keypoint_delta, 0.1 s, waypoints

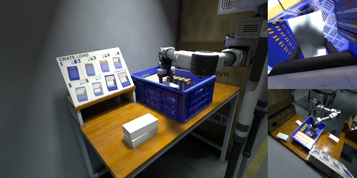R 186 368 894, 0 100 0, 87 0 48, 73. Base. Camera 1327, -3 39 92, 100 9 0

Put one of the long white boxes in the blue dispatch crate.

R473568486511500492489500509 B500500500
